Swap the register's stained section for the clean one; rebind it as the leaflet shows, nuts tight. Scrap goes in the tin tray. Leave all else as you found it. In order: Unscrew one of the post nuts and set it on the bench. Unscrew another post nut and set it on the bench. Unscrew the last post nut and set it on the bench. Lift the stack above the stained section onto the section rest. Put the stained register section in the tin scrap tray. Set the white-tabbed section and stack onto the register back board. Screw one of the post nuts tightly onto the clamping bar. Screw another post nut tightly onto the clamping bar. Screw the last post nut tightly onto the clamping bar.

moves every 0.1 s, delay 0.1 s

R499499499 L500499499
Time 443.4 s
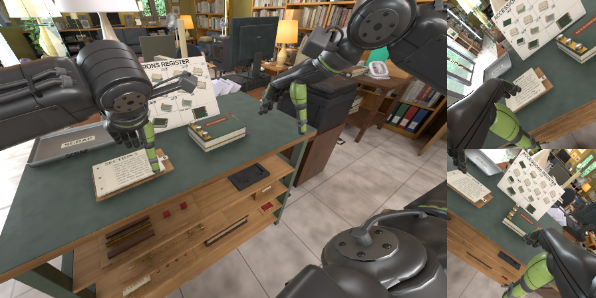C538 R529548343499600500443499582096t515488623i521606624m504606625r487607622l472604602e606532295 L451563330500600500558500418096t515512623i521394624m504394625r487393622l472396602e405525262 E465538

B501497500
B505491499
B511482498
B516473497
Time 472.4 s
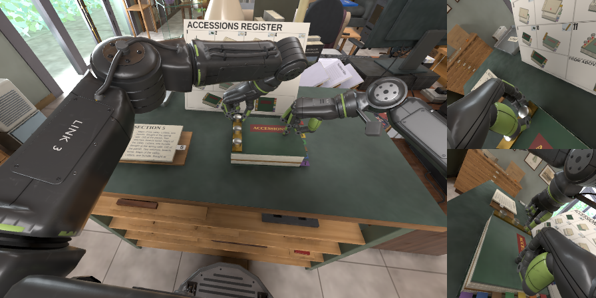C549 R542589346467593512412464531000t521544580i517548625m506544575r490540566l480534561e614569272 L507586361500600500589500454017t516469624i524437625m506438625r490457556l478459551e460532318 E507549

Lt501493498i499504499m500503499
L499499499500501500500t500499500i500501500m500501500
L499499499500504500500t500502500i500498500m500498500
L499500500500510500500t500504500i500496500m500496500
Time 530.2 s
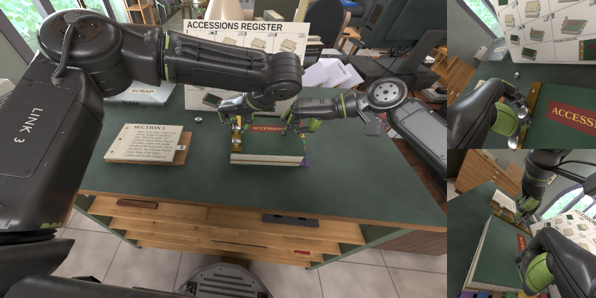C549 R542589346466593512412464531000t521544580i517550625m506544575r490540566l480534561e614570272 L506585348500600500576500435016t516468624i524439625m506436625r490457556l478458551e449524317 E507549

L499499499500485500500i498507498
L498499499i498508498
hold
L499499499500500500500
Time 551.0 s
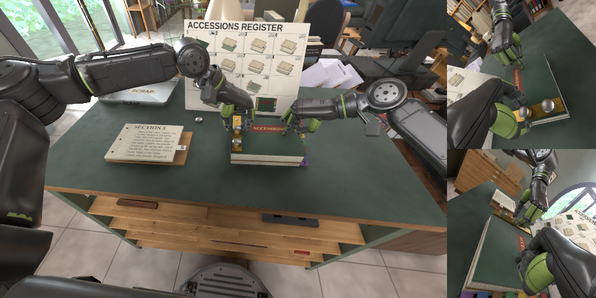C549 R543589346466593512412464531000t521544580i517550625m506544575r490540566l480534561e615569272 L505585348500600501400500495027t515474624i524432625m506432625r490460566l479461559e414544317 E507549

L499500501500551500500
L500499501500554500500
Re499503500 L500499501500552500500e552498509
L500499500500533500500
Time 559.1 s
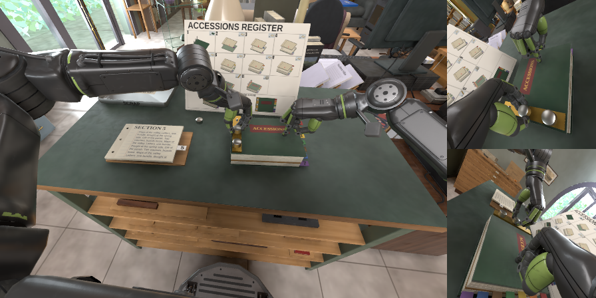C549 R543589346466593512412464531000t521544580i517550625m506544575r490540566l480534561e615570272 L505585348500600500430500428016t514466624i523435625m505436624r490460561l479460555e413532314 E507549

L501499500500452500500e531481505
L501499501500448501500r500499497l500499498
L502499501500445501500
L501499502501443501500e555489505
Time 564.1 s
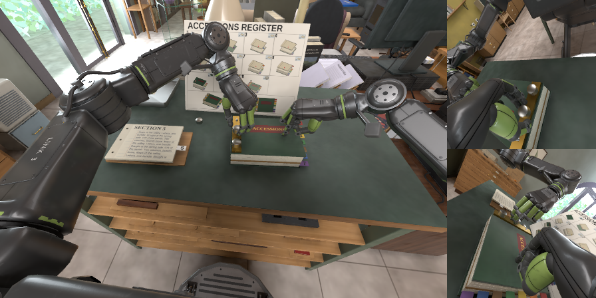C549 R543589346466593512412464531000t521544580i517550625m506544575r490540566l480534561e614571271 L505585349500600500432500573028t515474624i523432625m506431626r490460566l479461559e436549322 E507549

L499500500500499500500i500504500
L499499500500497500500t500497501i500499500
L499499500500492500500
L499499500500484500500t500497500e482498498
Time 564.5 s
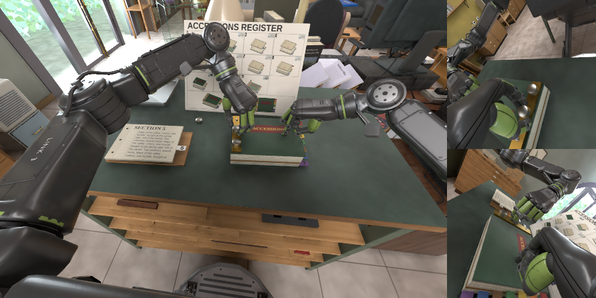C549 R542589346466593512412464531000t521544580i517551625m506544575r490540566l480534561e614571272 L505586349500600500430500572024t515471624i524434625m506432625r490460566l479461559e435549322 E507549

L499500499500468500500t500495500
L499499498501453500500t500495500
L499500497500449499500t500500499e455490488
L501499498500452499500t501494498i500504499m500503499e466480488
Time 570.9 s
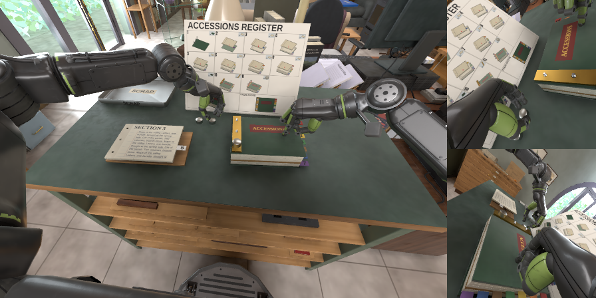C549 R543589346466593512412464531000t521544580i517550625m506544575r490540566l480534561e614570272 L487588366500600501419500442029t515474624i524430625m506430625r490460565l479460558e403534310 E507549

L511472459499534500500e497500498
L514480461499537500500e506503504
L517488466499541500500e515507510
L519497471499542500500e526511516
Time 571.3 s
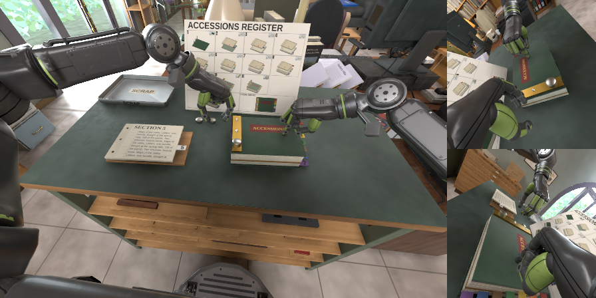C549 R543589346467593512412464531000t521544580i517550625m506544575r490540566l480534561e614570272 L492578349500600501400500491033t515477624i524429625m506429625r490460566l478460559e405535312 E507549

L521503476499542500500e532513517
L521506479499541500500e537513517
L519506481499540500500e540509515
L513509486500532500500
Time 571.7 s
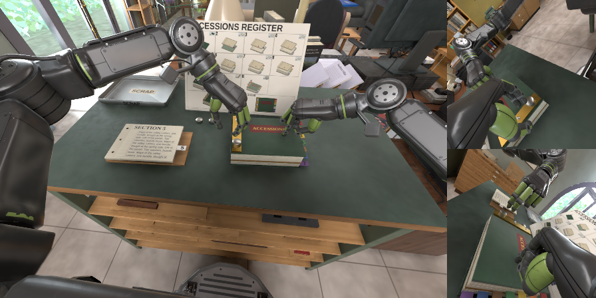C549 R543589346466593512412464531000t521544580i517550625m506544575r490540566l480534561e614571272 L500579340500600501411500545033t515477624i524429625m506429625r490460566l478460559e416540317 E507549

L507513492500523500500
L502515497500517500500
L500515499500513500500
L499510500500508500500
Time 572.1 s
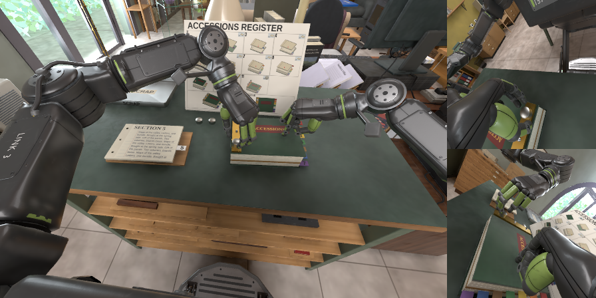C549 R542589346466593512412464531000t521544580i517550625m506544575r490540566l480534561e614571272 L504586336500600500436500577033t515477624i524429625m506429625r490460566l478460559e428545320 E507549

hold
hold
L500500501t500496500i500502500m500504500
L501498501t500495500i500504500m500505500
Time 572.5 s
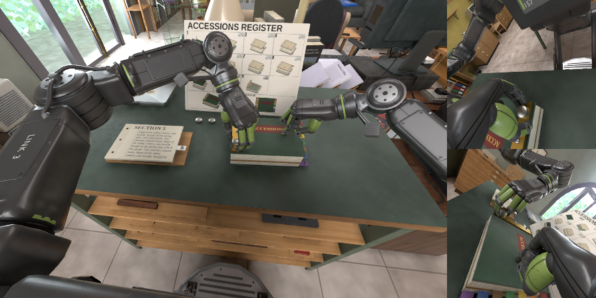C549 R542589346466593512412464531000t521544580i517551625m506544575r490540566l480534561e614571272 L504587336500600500440500580033t515477624i524429625m506429625r490460566l478460559e429545321 E507549

Lt500495500m500502500
Lt500496500i500504500m500499499
L499499500500499500500t500496500i500504500m500498500
Lt500496500i500504500
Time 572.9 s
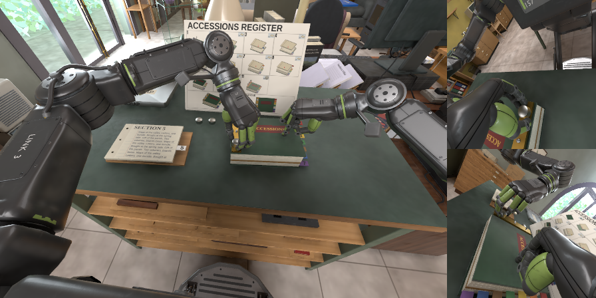C549 R542589346466593512412464531000t521544580i517550625m506544575r490540566l480534561e614571272 L504586336500600500440500580024t515471624i524434625m506431625r490460566l478460559e429545321 E507549

L499499500500499500500t500496500i500499500
Lt500501500i500501500
Lt501491497i499506498m500505498r500500499
L500499500500499500500t502481493i498512496m500510496r500500497l501500498
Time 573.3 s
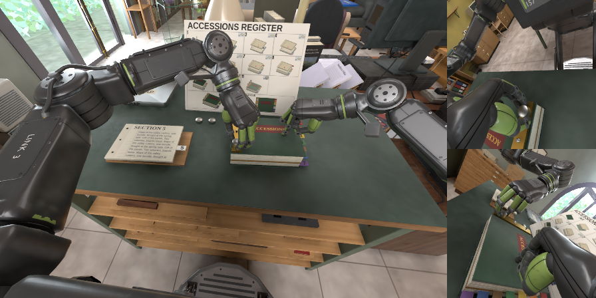C549 R542589346466593512412464531000t521544580i517550625m506544575r490540566l480534561e614571272 L504586336500600500439500579022t515469624i524434626m506430625r490460566l478460559e429545321 E507549

L500499500500496500500t503473489i498515495m499513495
L499499499500492500500t502478492i498513497m499509497r500500497l501500497
L499499499500487499500t502484494i498510497m500506498r500500497e486495497
L500498499500482499500r500500497l500500498
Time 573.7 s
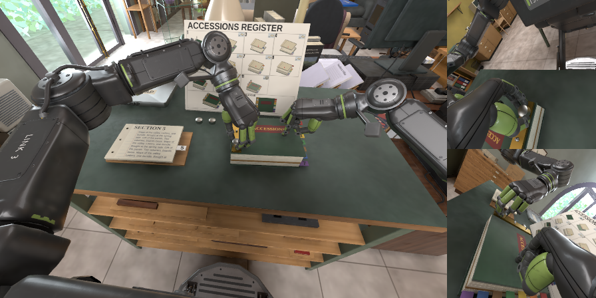C549 R542589346466593512412464531000t521544580i517550625m506544575r490540566l480534561e614571272 L504586336500600500432500574017t514466624i524436625m506434624r490460563l479460556e425544320 E507549

L500499499500478500500t503483494r500500497l500500498
L501499499500473500500t504482493m500507497r500500497l500500498
L501499500500468500500t505479492i498510497m499509497l500499498
L501498500501464500500t505476491i498511497m499510497r500499497l500499498e474485489
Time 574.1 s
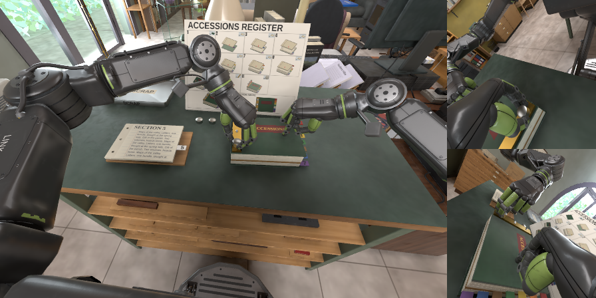C549 R543589346466593512412464531000t521544580i517550625m506544575r490540566l480534561e614570272 L504587335499600500411500545016t514466623i524437624m507434624r490460559l479460554e416542317 E507549

L501498500501461500500t505475490m499511496l500499498e477474487
L501499501501460500500
L501499501500460500500r500499499l500499499
L501499501500462500500e498468490
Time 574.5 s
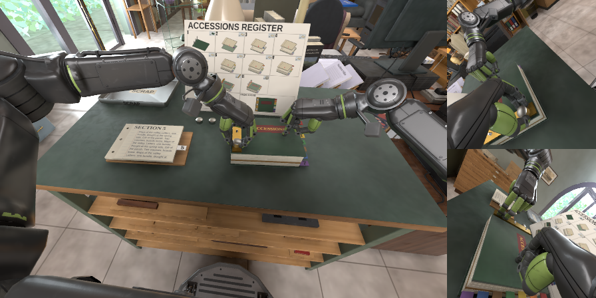C549 R543589346467593512412464531000t521544580i517550625m506544575r490540566l480534561e614571272 L504586335499600500401499489015t515466624i524438625m506434624r490459557l478459552e409531312 E507549

L501499502501463500500
L500499502501463500500t503475489r499498499
L500500502501462501500e512494503
L500500502501460501500e516510511
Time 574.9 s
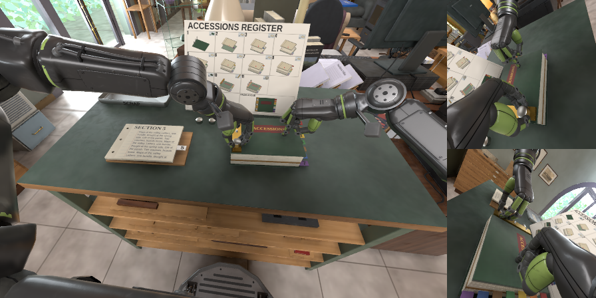C549 R543589346467593512412464531000t521544580i517551625m506544575r490540566l480534561e614571272 L505586335500600500420500440016t513466624i524438625m506434624r490457556l478458551e411522311 E507549

L500499503500455500500
L499499503500448500500t510475490
L500499503501444501500t511473490i497513496m500512496
L499499503501443502500
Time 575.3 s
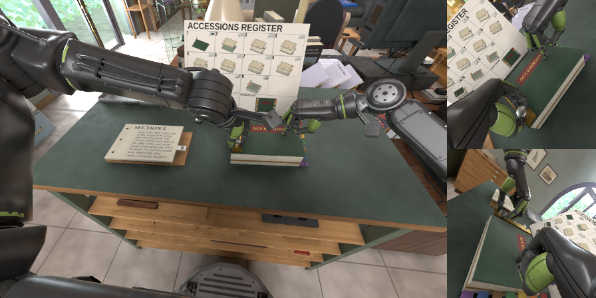C549 R543589346466593512412464531000t521544580i517551625m506544575r490540566l480534561e614571272 L506586334501600500477500403014t507465623i525439625m505434624r490457556l478458551e426521315 E507549

L498499504500443502500e555489502
L496499503500443502500e553490498
L496499502500444501500i497507497m500515495e547497497
L496499501499444502500e544496494
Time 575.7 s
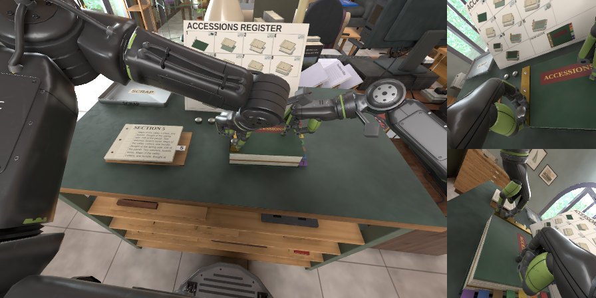C549 R542589346466593512412464531000t521544580i517552626m506544575r490540566l480534561e614571272 L506586335501600501556500417013t510465623i525441625m506433625r490457556l478458551e448518315 E507549

L497499500499456502500e534493492
L497499499500478501500t506473489
hold
hold
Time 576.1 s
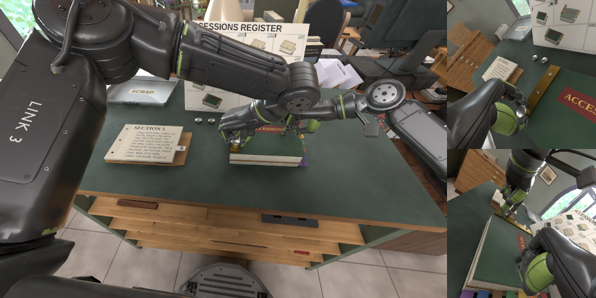C549 R542589346466593512412464530000t521544580i517551626m506544575r490540566l480534561e614571272 L506586336501600501589500454013t511465624i525441625m506434625r490457556l478458551e456516313 E507549

L499499500500500500500t504474489
hold
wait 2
L499499500500500500500
hold
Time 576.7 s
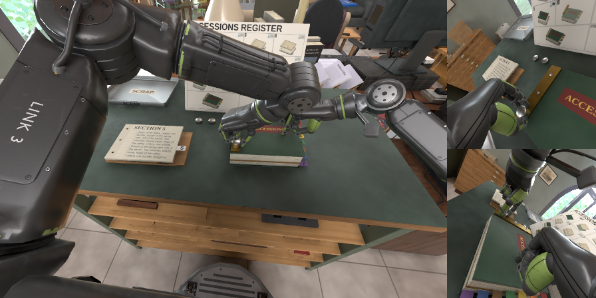C549 R542589346466593512412464531000t521544580i517551625m506544575r490540566l480534561e614571272 L506586336500600502589501454013t510465623i525441625m505434625r490457556l478458551e457517313 E507549

hold
Lt503474489
Lt503475490i497508497
L498499499t501488496i499504499m500507498
L497499498498501500500t501500500i500499500m500501500
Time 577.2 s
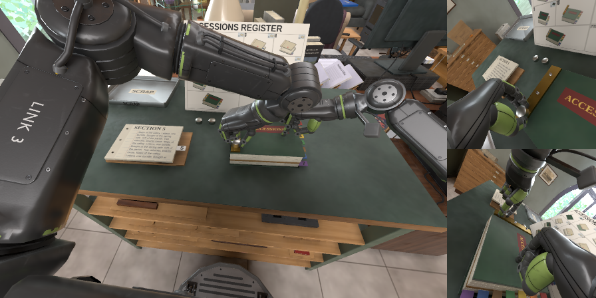C549 R542589346466593512412464531000t521544580i517551625m506544575r490540566l480534561e614571272 L506586336500600502589501454014t509466623i525441625m505434625r490457556l478458551e457517313 E507549

L497499498498505501500t501502500i500498500m500498500
L497499498499512500500t500504500i500496500m500495500
L497499498499526500500t501507500i500494500m500494500r500502502l500501502
L497500499499543500500t504507500i499493500m501496500r500501504e471491500
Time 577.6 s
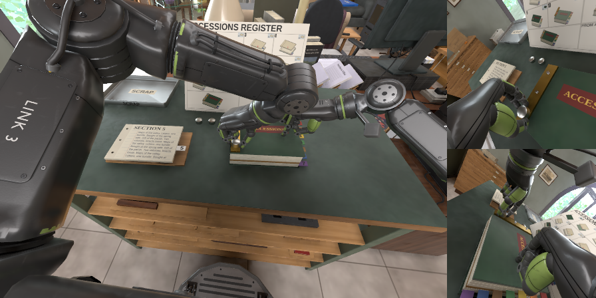C549 R542589346466593512412464531000t521544580i517551625m506544575r490540566l480534561e614571272 L505586335500600500578500437024t510471624i525436625m505429625r490457556l478458552e453515313 E507549

L498500499500553500500t504504500i499496500m501502500r500503504l501502505
L498500499500555499500m501504500r500501506l500501504
L499500499499555499500r500500504l500500503e448502498
L499500499499556500500t501491499i499503500m500502499r500500504l501501503
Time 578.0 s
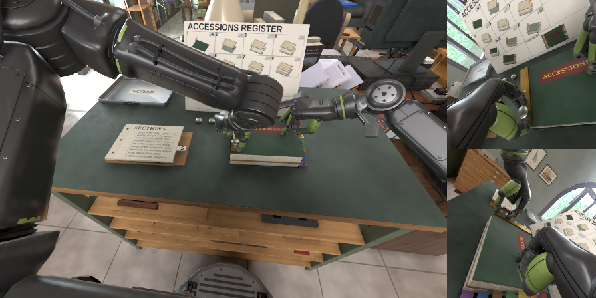C549 R542589346466593512412464531000t521544580i517551625m506544575r490540566l480534561e614571272 L505586335500600500508500400028t514475624i524432625m506432625r490460563l478460556e434514313 E507549

L499500499500554500500t502481495i499508498m500506497r500499500l501500500e447514496
L498500500500551499500t503475492i498512497m500509496r500500497l501499498e454513493
L498500501499547499500t500507501i500497501m500498501r500500502l500500502e463510492
L498499501499542499500t499509502i500495501m500497502r500500502l500500502
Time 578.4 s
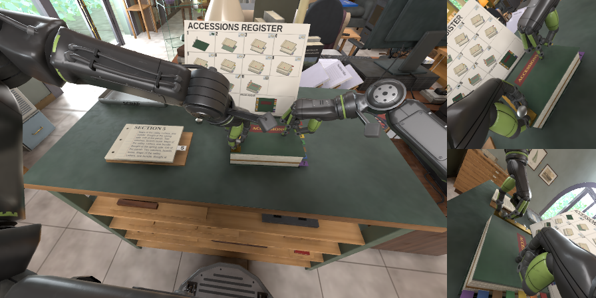C549 R543589346466593512412464531000t521544580i517551625m506544575r490540566l480534561e614571272 L505586335499600500436500423018t516468623i523435625m506434624r490459562l479460557e415519310 E507549

L499499502499537499500t498510502i501495501m500497502r500500502
L499499501500536499500t499505501m500499501r500500502l500501501
L500499501500536499500t499500500i500501500e491529506
L500499501500536499500t500498500e496540510
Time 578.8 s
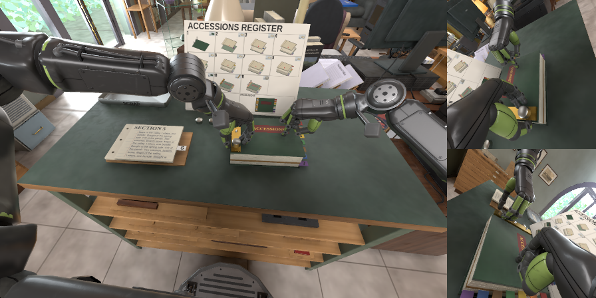C549 R543589346466593512412464531000t521544580i517551625m506544575r490540566l480534561e614571272 L504586335500600501408500462031t515477625i524430626m506431626r490460566l478461559e409524310 E507549

L499500501500538500500m500501500l501500500e504548513
L498500502500543500500e515555515
L498499502500549500500
L499500501500553500500
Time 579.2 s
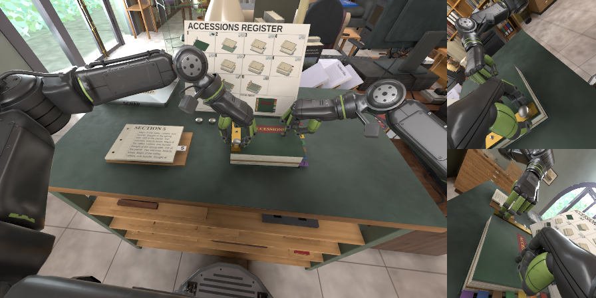C549 R543590346466593512412464531000t521544580i517550625m506544575r490540566l480534561e614571271 L504587336500600500405500531028t515475625i524432625m506432626r490460566l479461559e414548317 E507549

L500499501500552500500
L500499500500535500500
hold
hold
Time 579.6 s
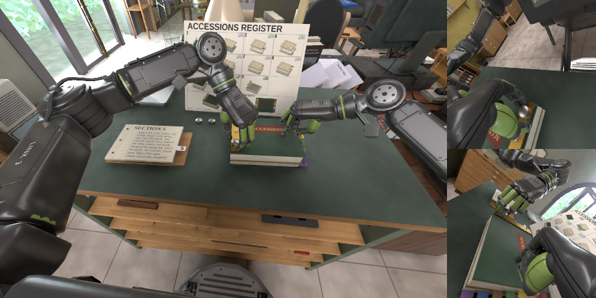C549 R542590346466593512412464531000t521544580i517551625m506544575r490540566l480534561e614571271 L504586336500600500432501573028t515475625i524432625m506432626r490460566l479461559e426551320 E507549

hold
Lt500494500i500505500
L500500501
L500500500500499500500t500494500i500503500
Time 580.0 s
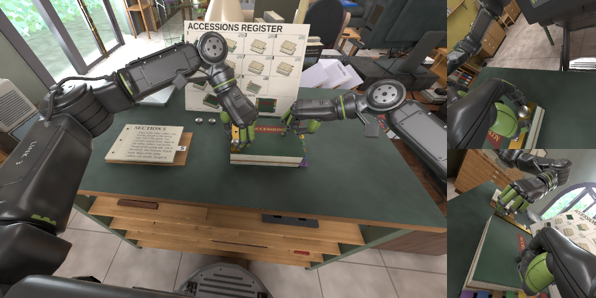C549 R542590346466593512412464531000t521544580i517551625m506544575r490540566l480534561e614571272 L504587336500600500432500573023t515470625i524434626m506432626r490460566l479461559e427551320 E507549

L499500500500498500500t500494500i500499500
L499500500500492500500t500497500
L499500500500484500500t501495498i499506499m500504499r500500499
L499500499501468500500t501491497i499510498m500506498r500500497l500500497
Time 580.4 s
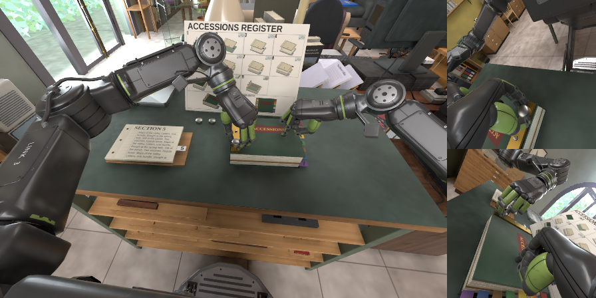C549 R542590346466593512412464531000t521544580i517551625m506544575r490540566l480534561e614571271 L504587336500600500423500564020t514467625i524433626m506432626r490460566l479461559e423551320 E507549

L500500498501453500500i499509498e461492488
L500499498500450500500t502489497r500500497l501500497e465482487
L500500499500453499500t503487496i498507498m500505498r500500497l501499498
L500500500500456499500t504485495i498508498m500506498l501499498e482478490
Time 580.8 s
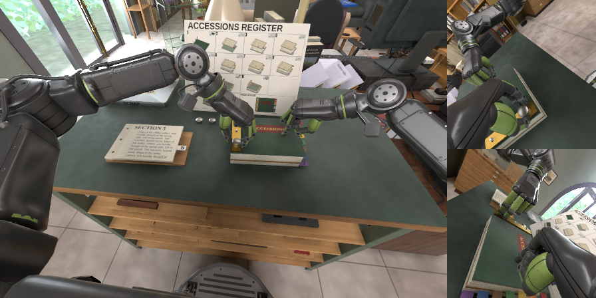C549 R543589346466593512412464531000t521544580i517551625m506544575r490540566l480534561e614571272 L504586336499600500400499500017t514467624i524436626m507434625r490460562l479461556e409544315 E507549

L501499500500458499500t503484494i498509497m499507497r500500497l500500498
L501500500500459500500t503482494i498510497l500500498e499475496
L501500500500458500500r500499497l500500498
L501499501500457500500l500499498e516480503
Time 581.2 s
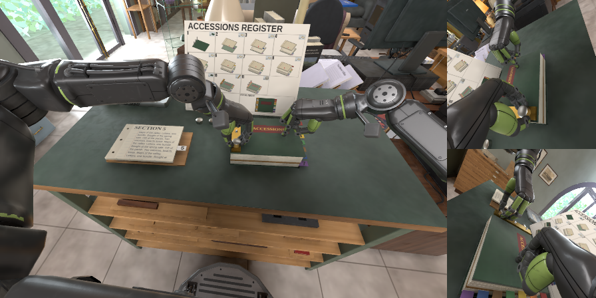C549 R543590346466593512412464531000t521544580i517551625m506544575r490540566l480534561e614571272 L504587335500600500419500442017t515467624i524436625m506435624r490460559l479460553e408535313 E507549

L500500501500456500500r500499497l500499498
L500500501500451500500
L500500502500445501500e547483510
L500500502500444501500t505482494r500499499l500499499
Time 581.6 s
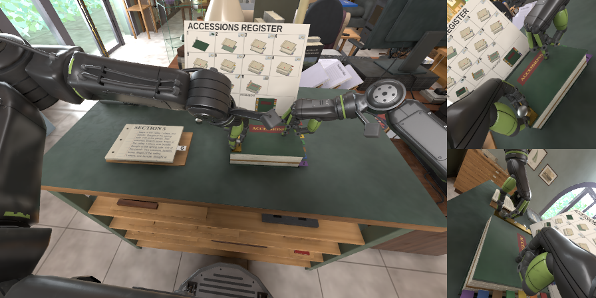C549 R543589346466593512412464531000t521544580i517551625m506544575r490540566l480534561e614571272 L505586335500600500477500403016t514467624i524437625m506435624r490459557l478459551e422528316 E507549

L500500502501443501500
L500500502500444500500e553491502
L499500502500443500500e553477493
L498500502500443501500e551473487
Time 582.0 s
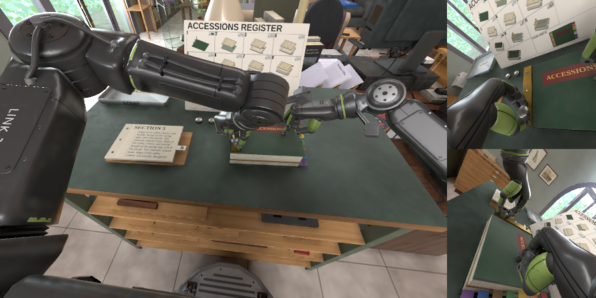C549 R542589346466593512412464531000t521544580i517552626m506544575r490540566l480534561e614571272 L505586335501600500548500412016t514467624i524437625m506435624r490458556l478458551e439525318 E507549

L498500501500449501500e544477485
L498499501500470500500m500505499r499499500
L498499501499489500500e509495496
hold
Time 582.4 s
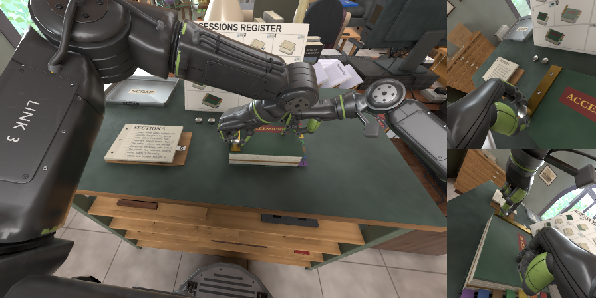C549 R542589346466593512412464531000t521544580i517552626m506544575r490540566l480534561e614571272 L505586336500600501589501454016t515468624i523437625m505436625r490457556l478458551e456516313 E507549

hold
L499499500500500500500
hold
hold
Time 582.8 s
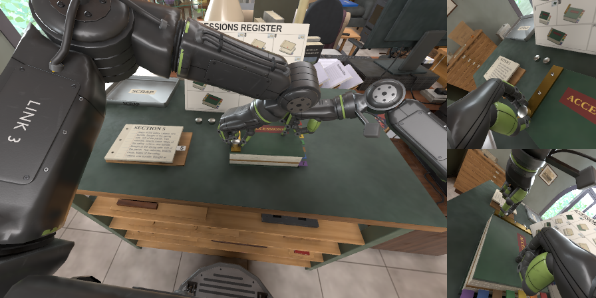C549 R542589346466593512412464531000t521544580i517551626m506544575r490540566l480534561e614571272 L505586336499600502589501454016t515468624i523437625m505436625r490457556l478458551e457515312 E507549

hold
Lt502485495i499507498m500504499
L498500500498502499500t501494498i500503499m500501499
L498500500498508499500t500501500i500499500m500499500
L498500500499517500500t500503500i500497500m500497500
L498500500499533500500t500504500i500495500m500495500
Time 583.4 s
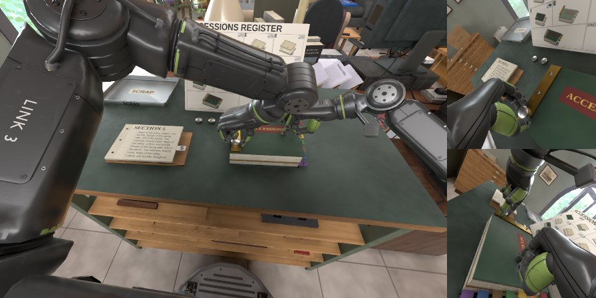C549 R542589346466593512412464531000t521544580i517551626m506544575r490540566l480534561e614571272 L505586336499600501583501444021t515471625i524436625m505434625r490457556l478458551e454515312 E507549

L499500499499548499500i500496500m500497500
L499500499499556499500m500501500e456493499
L499500498499556500500m500502500
L499500498499556500500e447504498
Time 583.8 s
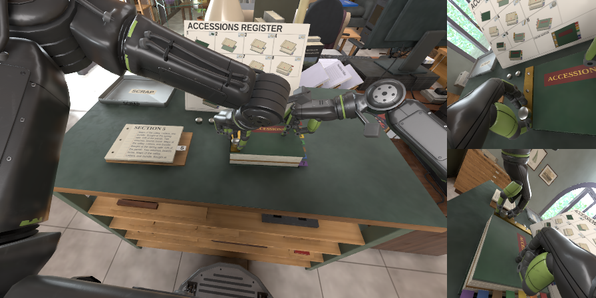C549 R542589346466593512412464531000t521544580i517551625m506544575r490540566l480534561e614571272 L505586336499600501521501402026t515473625i524432625m505433625r490457556l478458551e437512312 E507549

L499500498499556499500
L498500499499554499500e447516495
L498500499499551499500t500502500r500501502l500501501e457512492
L499500500499546499500r500502502l501502502
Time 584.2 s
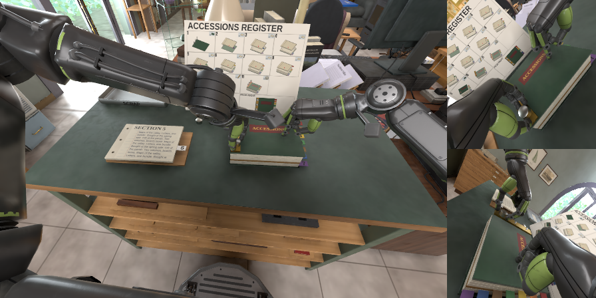C549 R543589346466593512412464531000t521544580i517551625m506544575r490540566l480534561e614571272 L504586335499600500445500416026t516473624i524432625m505433625r490457557l478458551e417517310 E507549

L500500500499541499500t499502500r500500502
L500499501500537499500m500499500r500500502e483517500
L500499501500536499500r500500503l500500502
L500499501499536499500r500501503e491535508
